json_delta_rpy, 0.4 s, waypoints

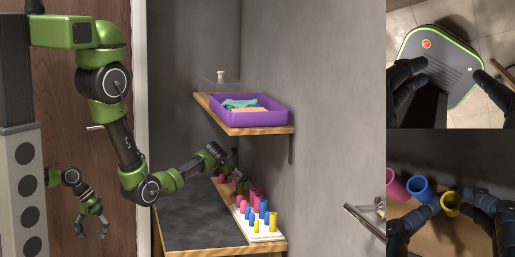R 725 -284 801, 68 -29 -68, -39 -92 1, 17, tips 0 -18 145, 12 16 146, -12 17 147. L 258 60 645, 0 0 -100, 45 -89 0, 56, tips 0 37 145, 12 -36 147, -12 -36 146. Base. Camera -873 -1267 1480, 77 59 -24, 61 -80 0

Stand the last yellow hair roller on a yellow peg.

{"right": {"position": {"x": -19.6, "y": -17.5, "z": 53.6}, "rotation": {"roll": 0.3, "pitch": -0.7, "yaw": -0.1}, "grip": 0.03, "thumb": {"thumb_x": 0.0, "thumb_y": 6.5, "thumb_z": -2.3}, "index": {"index_x": 0.0, "index_y": -3.3, "index_z": -1.0}, "middle": {"middle_x": 0.0, "middle_y": -6.4, "middle_z": -2.1}}, "left": {"position": {"x": 0.4, "y": -0.1, "z": -0.1}, "rotation": {"roll": -0.3, "pitch": 0.0, "yaw": 0.4}, "index": {"index_x": 0.0, "index_y": -0.5, "index_z": 0.0}, "middle": {"middle_x": 0.0, "middle_y": -0.3, "middle_z": 0.0}}, "base": {"forward": -0.2, "left": 0.3, "turn_left": 0.0}}
